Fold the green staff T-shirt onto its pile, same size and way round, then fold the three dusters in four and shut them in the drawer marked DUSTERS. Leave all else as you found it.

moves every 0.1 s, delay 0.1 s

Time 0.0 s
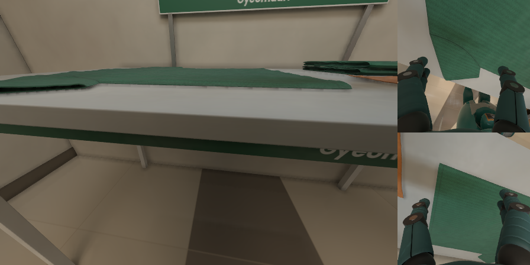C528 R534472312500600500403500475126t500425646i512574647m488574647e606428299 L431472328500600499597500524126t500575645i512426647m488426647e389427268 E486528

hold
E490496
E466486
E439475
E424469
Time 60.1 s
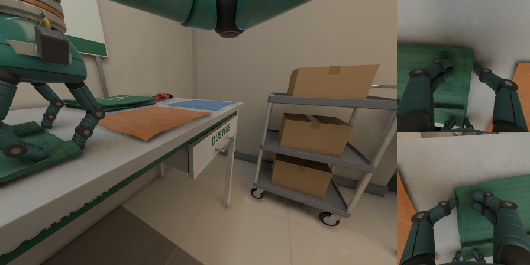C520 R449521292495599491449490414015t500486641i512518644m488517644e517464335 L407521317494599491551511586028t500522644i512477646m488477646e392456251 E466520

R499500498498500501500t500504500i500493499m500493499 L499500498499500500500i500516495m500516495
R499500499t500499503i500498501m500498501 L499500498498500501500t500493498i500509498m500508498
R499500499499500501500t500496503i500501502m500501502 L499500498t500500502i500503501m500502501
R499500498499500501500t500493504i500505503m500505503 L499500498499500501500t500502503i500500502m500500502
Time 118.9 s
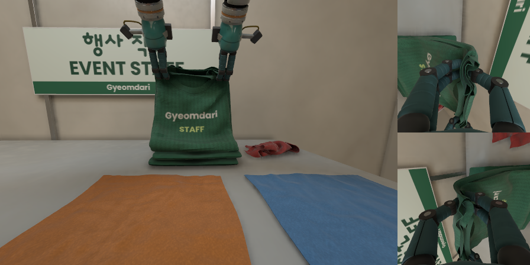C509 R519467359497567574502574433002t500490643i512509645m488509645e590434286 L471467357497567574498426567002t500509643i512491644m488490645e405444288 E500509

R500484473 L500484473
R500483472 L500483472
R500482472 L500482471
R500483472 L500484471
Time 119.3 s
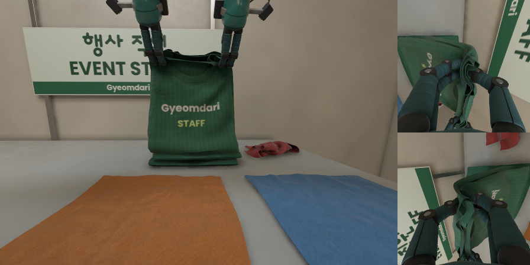C509 R519460347497567574502574433002t500490643i512509645m488509645e593430282 L471460345497567574498426567002t500509643i512491644m488490645e403440285 E500509

R500485472 L500485472
R500488474e503488490 L500489475
R500493477 L500492477e497491494
R500499481 L500499481e497493495
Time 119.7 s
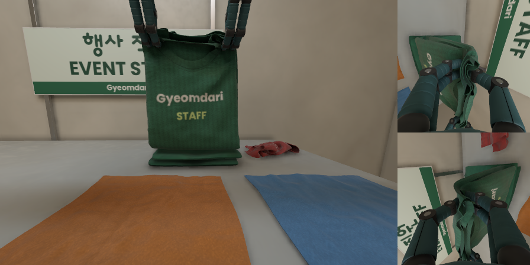C509 R519454336497567574502574433002t500490643i512509645m488509645e594425278 L471455334497567574498426567002t500509643i512491644m488490645e402436283 E500509

R500504485 L500504485
R500507489 L501508489
R500507493 L500507493
R500504496 L500504496
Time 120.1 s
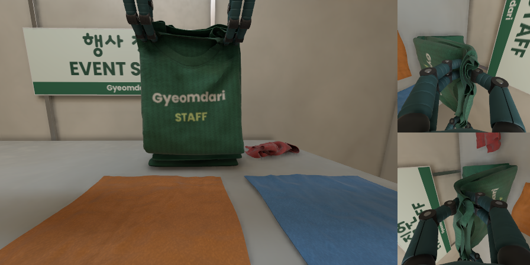C509 R519457329497567574502574433002t500490643i512509645m488509645e595425278 L471457328497567574498426567002t500509643i512491644m488490645e401436282 E500509

hold
R500500500
hold
hold
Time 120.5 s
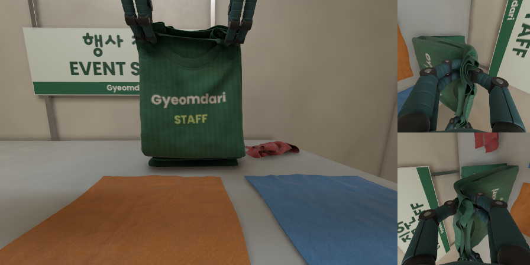C509 R519457329497567574502574433002t500490643i512509645m488509645e595425278 L471457327497567574498426567002t500509643i512491644m488490645e401436282 E500509

hold
hold
hold
R500502501 L500502501
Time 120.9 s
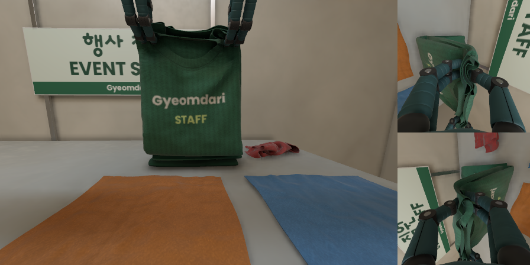C509 R519457329497567574502574433002t500490643i512509645m488509645e595425278 L471457327497567574498426567002t500509643i512491644m488490645e401436282 E500509

R500505503 L500505503
R500508505 L500508505
R500510506 L500510506
R500512508 L500511508
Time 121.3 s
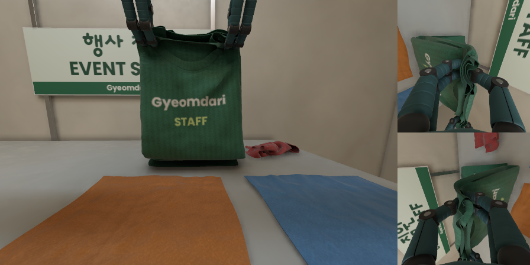C509 R519460330497567574502574433002t500490643i512509645m488509645e595427279 L471460328497567574498426567002t500509643i512491644m488490645e401438283 E500509

R500512510 L500512510
R500512513 L500512514
R500512516 L500512517
R500512519 L499512519
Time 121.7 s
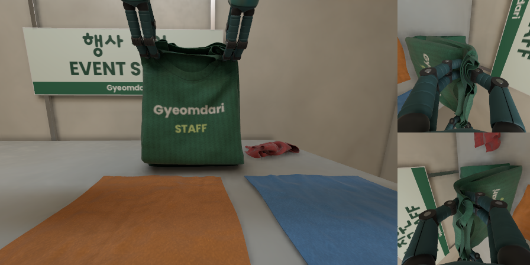C509 R519465335497567574502574433002t500490643i512509645m488509645e595430281 L471465334497567574497426567002t500509643i512491644m488490645e401441285 E500509

R500511521 L499511520
R500510521 L500510521
R501509522 L500509521
R501510522 L500509522
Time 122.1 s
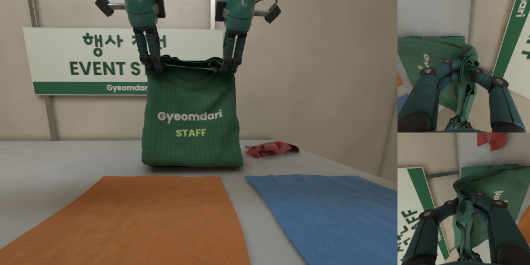C509 R519470344497567574502574433002t500490643i512509645m488509645e594434284 L471470342497567574497426567002t500509643i512491644m488490645e402445287 E500509

R500510522 L500510522e502505503
R500511521 L500511521
R500511520e495505505 L499510521
R500511520 L499511521
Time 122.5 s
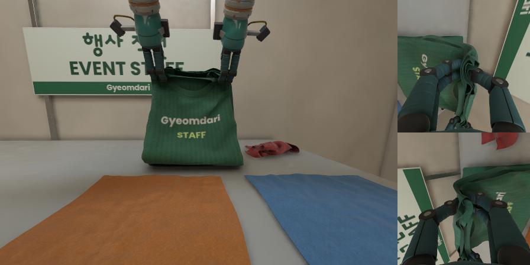C509 R519474354497567574502574433002t500490643i512509645m488509645e592437287 L471474352497567574498426567002t500509643i512491644m488490645e403448288 E500509

R500511520 L500511520
R500512520 L500512519
R500512520 L500512519
R500512519 L500512520
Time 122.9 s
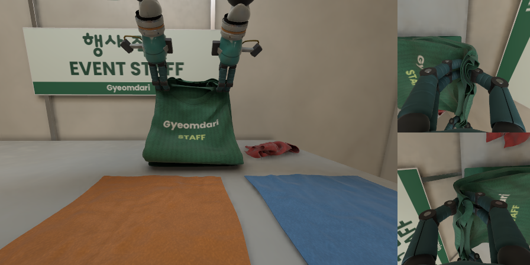C509 R519479363497567574502574433002t500490643i512509645m488509645e589441289 L471479361497567574498426567002t500509643i512491644m488490645e405451290 E500509

R500512519 L500512519
R500510518 L500510517
R500509515 L500509515
R500508512 L500508513
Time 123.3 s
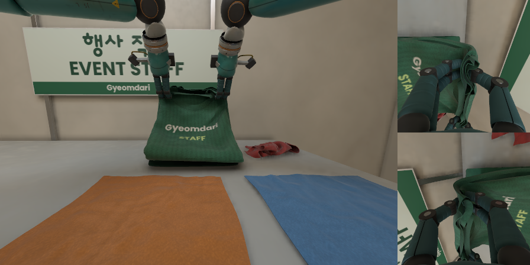C509 R519484370497567574502574433002t500490643i512509645m488509645e586445292 L471484369497567574497426567002t500509643i512491644m488490645e407455292 E500509

R500507510 L499507510
R500505508 L499504507
R500504505 L500503505
R501502503 L501502503
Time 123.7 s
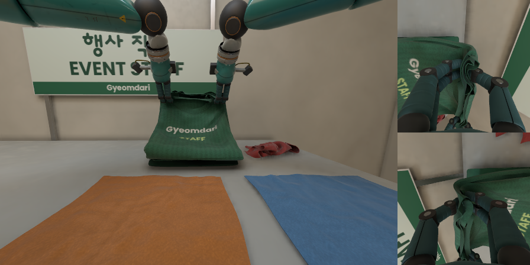C509 R519487375497567574502574433002t500490643i512509645m488509645e585446293 L471487373497567574497426567002t500509643i512491644m488490645e408456293 E500509

hold
hold
hold
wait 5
R500500502 L499500503
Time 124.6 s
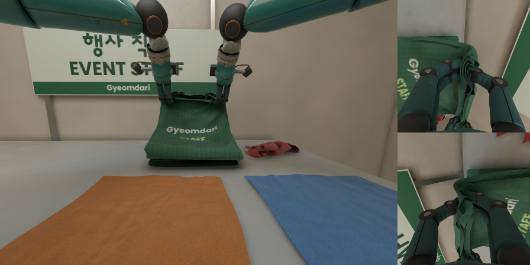C509 R519487375497567574502574433002t500490643i512509645m488509645e585447293 L471487373497567574498426567002t500509643i512491644m488490645e409456293 E500509

R500502505 L500502506
R500504509 L500504508
R500505512 L500505511
R499506513 L499506514
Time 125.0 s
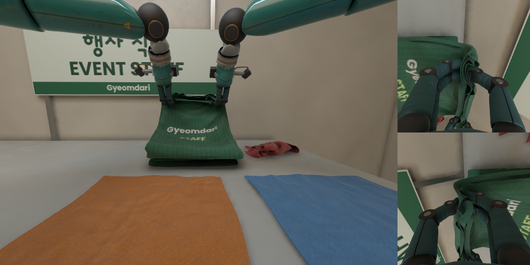C509 R519489379497567574502574433002t500490643i512509645m488509645e584448294 L471489377497567574498426567002t500509643i512491644m488490645e410457294 E500509

R500508515 L500508515
R501510517501500499500 L500509517
R500511517 L500510518
R500512517 L500512517
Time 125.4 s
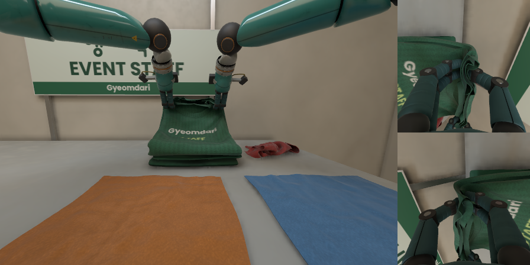C509 R519493386497567574503574433002t500490643i512509645m488509645e580451296 L471493384497567574498426567002t500509643i512491644m488490645e414460296 E500509

R500513517 L500513516
R500514516e490508504 L500514515
R500515515e490507504 L499515515e508505503
R500516514 L500516515
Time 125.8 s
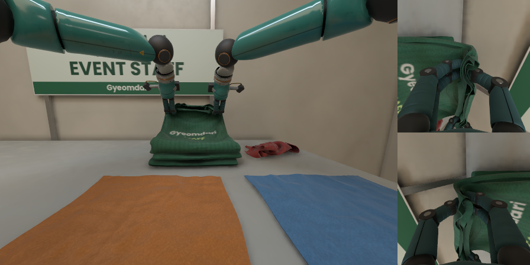C509 R519499393497567574503574433002t500490643i512509645m488509645e575455298 L471499391497567574498426567002t500509643i512491644m488490645e418463298 E500509

R500516514 L500515514
R501517514 L500518513
R500517514 L499517514
R500517513 L500517514
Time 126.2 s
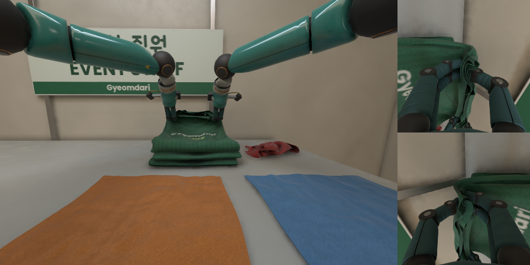C509 R519506399497567574503574433002t500490643i512509645m488509645e570460300 L471506397497567574497426567002t500509643i512491644m488490645e422467299 E500509

R500517512 L500517513
R500516511 L500516511
R500516510 L499515510
R500513509 L500513508
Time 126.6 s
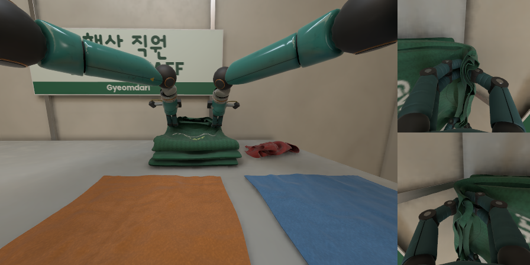C509 R519513404497567574503574433002t500490643i512509645m488509645e565466301 L471513402497567574498426567002t500509643i512491644m488490645e427471300 E500509

R500511507 L500511507
R500508505 L500508505
R500506503 L500506504
hold
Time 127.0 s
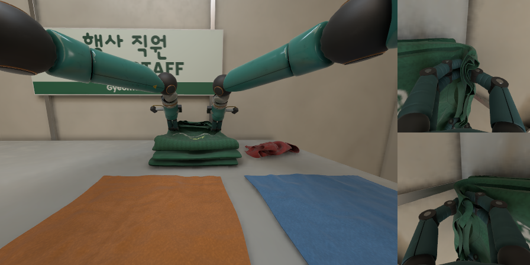C509 R519517406497567574503574433002t500490643i512509645m488509645e562469301 L471517404497567574498426567002t500509643i512491644m488490645e429473301 E500509

R500501501
hold
hold
hold
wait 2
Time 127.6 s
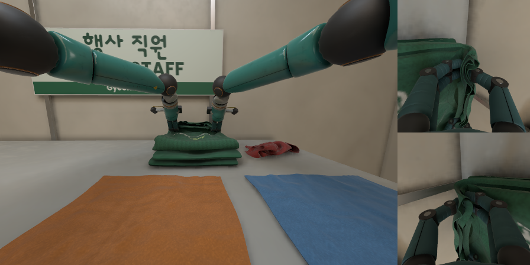C509 R519517406497567574503575433002t500490643i512509645m488509645e562469301 L471517404497567574498426567002t500509643i512491644m488490645e429473301 E500509

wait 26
R500497499 L500497498
R500493496 L500494496
R501489494 L500490494
R501487492 L500487492
R500485489 L500484490
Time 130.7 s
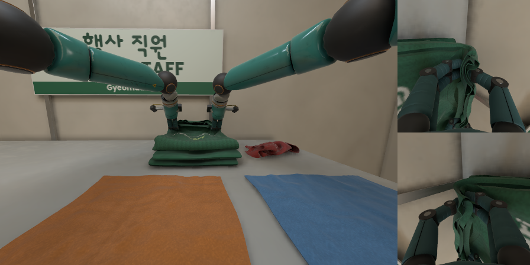C509 R519514404497567575503575433002t500490643i512509645m488509645e566466301 L471514402497567574498426567002t500509643i512491644m488490645e427471300 E500509

R500482487 L500481487
R500479485 L500478485
R500476483e513481497 L500477483
R500475481e514479495 L500475480
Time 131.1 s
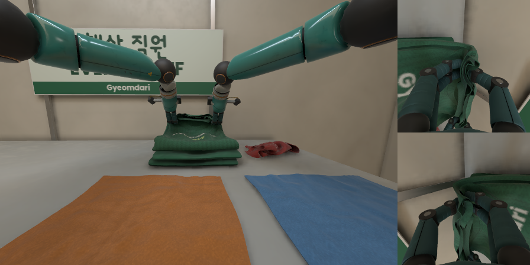C509 R519506398497566575503575434002t500490643i512509645m488509645e572459299 L471506396497567574497426567002t500509643i512491644m488490645e421466299 E500509

R500472479e515480494 L499472479
R500472478e515480493 L500472478
R500473478 L500472477
R500474477 L500474477e488482493
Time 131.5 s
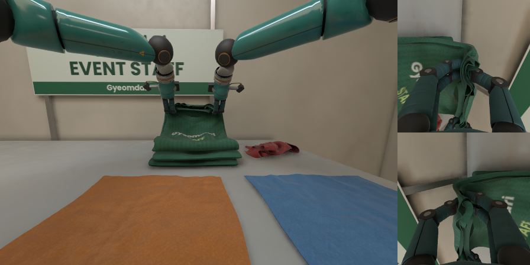C509 R519494389497566575503575434002t500490643i512509645m488509645e578451296 L471494387497567574498426567002t500509643i512491644m488490645e415460296 E500509

R500472476 L500473477
R500474475 L500475475
R500476475 L500476474
R500476474 L500476474
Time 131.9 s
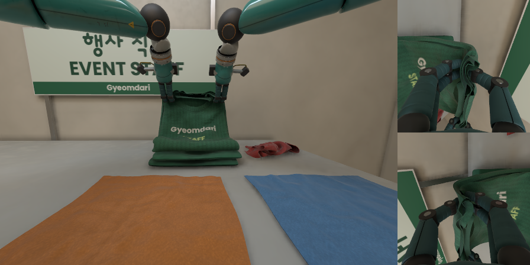C509 R519483378497567575503575434002t500490643i512509645m488509645e583444293 L471483377497567574498426567002t500509643i512491644m488490645e410453293 E500509

R500477473 L500477473
R500478472 L501478472
R500479472 L500478471
R500479471 L500480471
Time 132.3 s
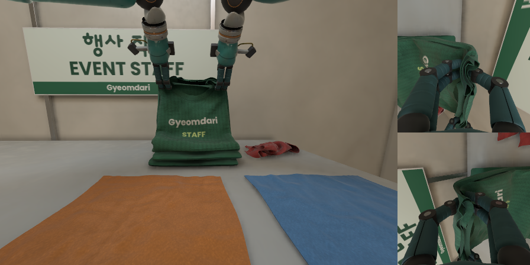C509 R519473367497566575503575434002t500490643i512509645m488509645e588438289 L471473365497567574497426567002t500509643i512491644m488490645e406448290 E500509

R500481470 L500481471
R500481470 L501481470
R500480469e507484488 L500480469e494485491
R500480468 L500480468e495483490
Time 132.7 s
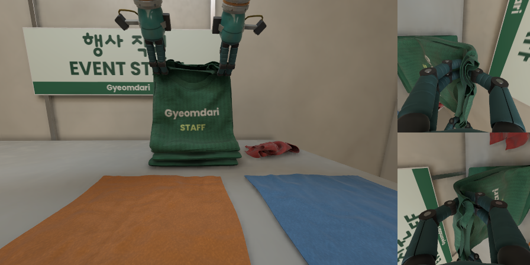C509 R519464354497566575503575434002t500490643i512509645m488509645e591432284 L471464352497567574497426567002t500509643i512491644m488490645e404443287 E500509

R500480468 L500480467
R500483470499500500500 L500482469
R500485473 L500486473
R500490476 L500491477
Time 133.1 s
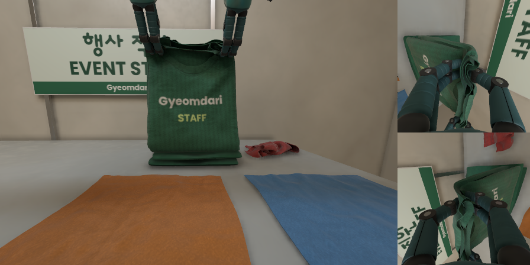C509 R519456340497567574503574433002t500490643i512509645m488509645e594427280 L471456338497567574498426567002t500509643i512491644m488490645e402437284 E500509

R500494480500500500500 L500495480
R500500484 L500499484
R500504487 L500504487
R500506491 L500507490
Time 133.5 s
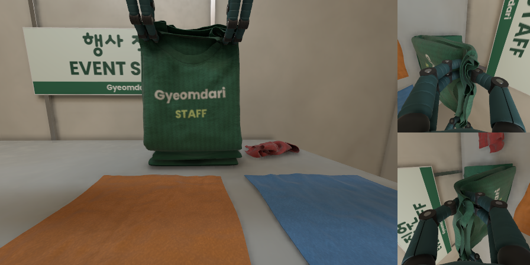C509 R519455332497567574503574433002t500490643i512509645m488509645e595425278 L471455330497567574498426567002t500509643i512491644m488490645e401435282 E500509

R500507494 L500507493
R500505497 L500504497
hold
L500500500
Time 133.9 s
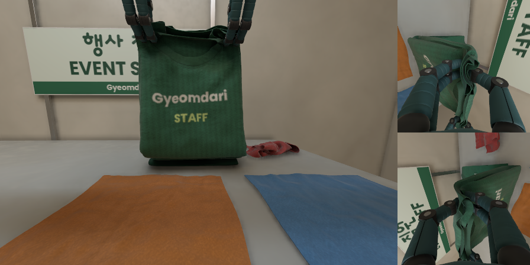C509 R519457329497567574503574433002t500490643i512509645m488509645e595426278 L471457327497567574497426567002t500509643i512491644m488490645e401436282 E500509

hold
hold
hold
hold
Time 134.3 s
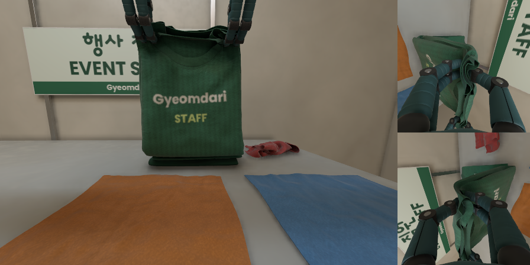C509 R519457330497567574503574433002t500490643i512509645m488509645e595426278 L471457327497567574497426567002t500509643i512491644m488490645e401436282 E500509

hold
hold
R500502501 L500502501
R500504502 L500505502
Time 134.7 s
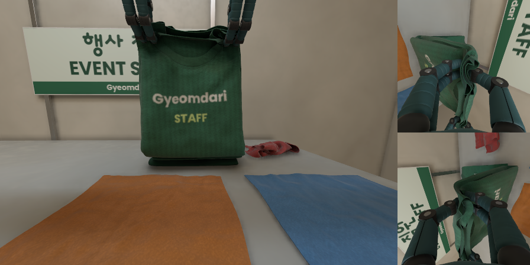C509 R519457330497567574503574433002t500490643i512509645m488509645e595426278 L471457327497567574497426567002t500509643i512491644m488490645e401436282 E500509

R500507503e501500500 L500507504
R500509505 L500508505
R500510507 L500510506
R501511508 L500512508
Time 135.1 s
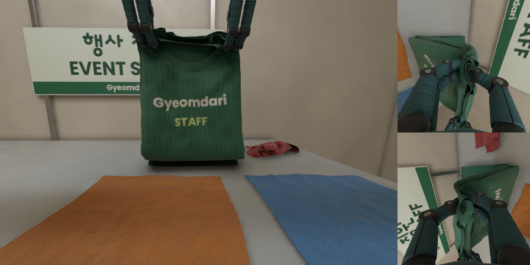C509 R519460331497567574503574433002t500490643i512509645m488509645e595427279 L471460329497567574498426567002t500509643i512491644m488490645e401438283 E500509

R501511510 L500511511
R500511513 L500510513
R500511516 L500510515
R500511518 L500511518
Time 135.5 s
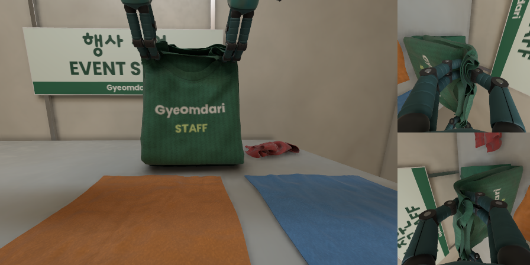C509 R519466337497567574503574433002t500490643i512509645m488509645e595430281 L471466335497567574498426567002t500509643i512491644m488490645e401441285 E500509

R500510521 L500511521
R500511523 L500510524
R500511524 L500511525e500506503
R500511524 L499511524
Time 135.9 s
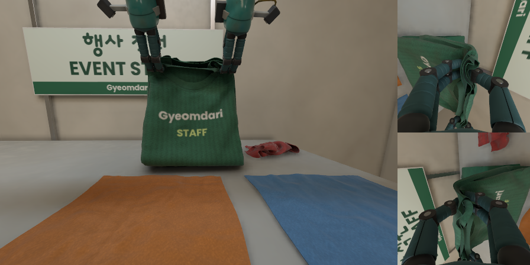C509 R519470346497567574503574433002t500490643i512509645m488509645e593434284 L471470344497567574498426567002t500509643i512491644m488490645e402445287 E500509

R500511524 L500511523
R500512524 L500512523
R500513523 L500512523
R500513522 L500513523
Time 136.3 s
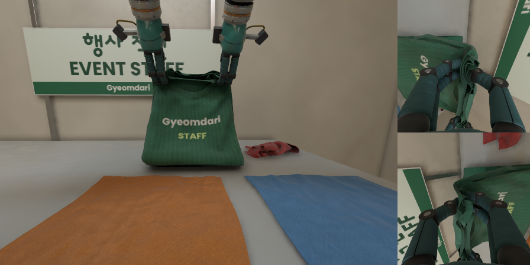C509 R519475356497567574503574433002t500490643i512509645m488509645e591438288 L471475354497567574497426567002t500509643i512491644m488490645e404449289 E500509

R500514522e494506505 L499514522
R501514522 L499513522
R500513521 L500513522
R500513521 L500514521
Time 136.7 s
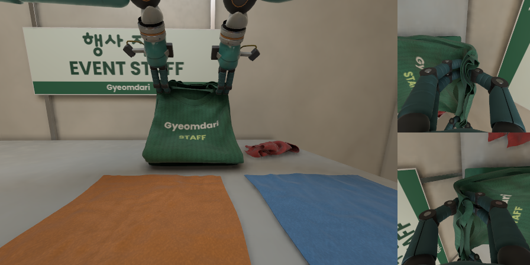C509 R519481366497567574503574433002t500490643i512509645m488509645e588441290 L471481364497567574497426567002t500509643i512491644m488490645e406453291 E500509

R500515521 L500515521e506505504
R500516520 L500515520e506506504
R500516520 L500516519
R500518519 L499518519
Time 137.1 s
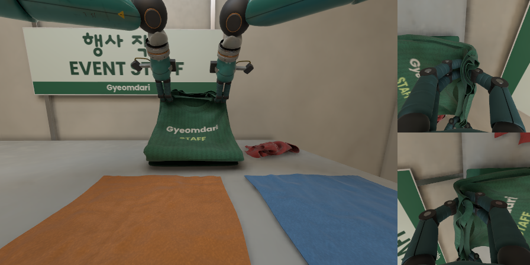C509 R519488375497567574503574433002t500490643i512509645m488509645e585446293 L471488373497567574498426567002t500509643i512491644m488490645e409456293 E500509

R500517519 L500516519
R500519518 L500518518
R501518517 L500519518
R500519517 L499519518
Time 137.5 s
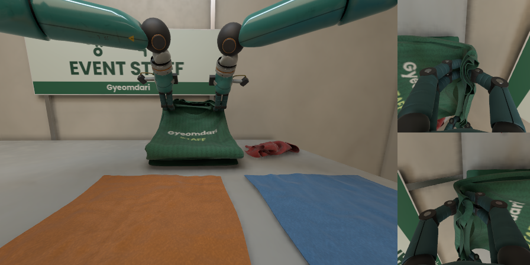C509 R519495383497567574503574433002t500490643i512509645m488509645e581452296 L471495381497567574498426567002t500509643i512491644m488490645e412461296 E500509

R500520517 L500520516
R500521516 L500520516
R500519515 L500520515
R500518513 L500519513
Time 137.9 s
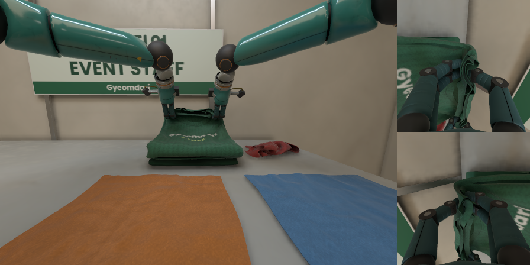C509 R519504390497567574502574433002t500490643i512509645m488509645e577458298 L471504388497567574497426567002t500509643i512491644m488490645e416466298 E500509

R500517511 L500516511
R501516510 L500515510
R500514509 L500514509
R500512508 L500512508
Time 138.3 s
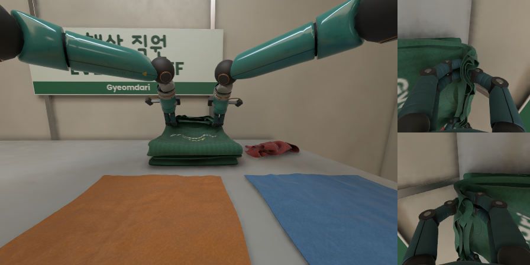C509 R519511395497567574502574433002t500490643i512509645m488509645e573462299 L471511393497567574498426567002t500509643i512491644m488490645e419470299 E500509

R500511506 L500510506
R500509505 L500509505
R501507504 L499508504
R500505503 L500506503
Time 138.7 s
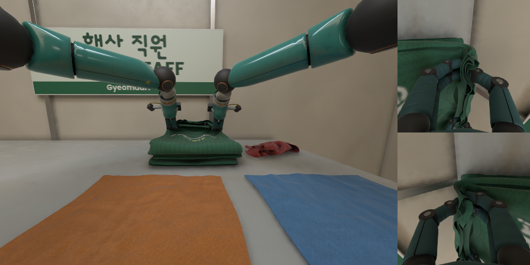C509 R519515397497567574502574433002t500490643i512509645m488509645e571465300 L471516396497567574498426567002t500509643i512491644m488490645e421472299 E500509

R500503502
hold
L500500500
hold
R500500500
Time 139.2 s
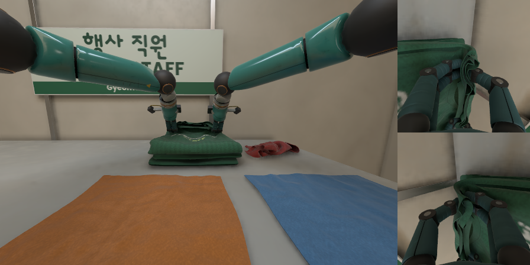C509 R519517398497567574502574433002t500490643i512509645m488509645e571466300 L471517396497567574498426567002t500509643i512491644m488490645e422473299 E500509

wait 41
Rt500518490i500485493m500485493 L500499500t500481490m500515493
R500499501t500517491i500486494m500486494 L500499501t500482491i500514494m500515494
Rt500516492i500487494m500487494 L500498501t500486494i500511496m500511496
R500498501t500509497i500493498m500493498 L500498501t500490496i500508497m500508497
R500498502t500497501i500503501m500503501 L500498502t500491496i500507497m500507497
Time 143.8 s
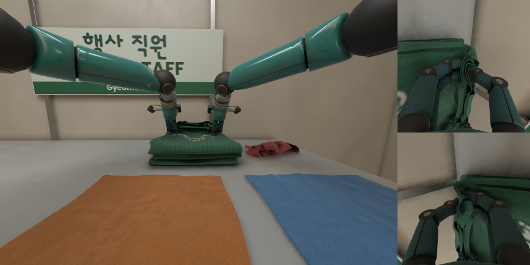C509 R519516398497567574502574433002t500490643i512509645m488509645e571466300 L471516396497567574498426567002t500509643i512491645m488490645e422472299 E500509

R500498503t500493502i500507501m500507501 L500498502t500497498i500502499m500503499
R500498502t500489502i500511501m500511501 L500498502t500507501i500493501m500494501
R500497502t500490501i500511501m500511501 L499497503t500511502i500490502m500491501
R500497503t500492500 L500497503t500512502i500489502m500490501
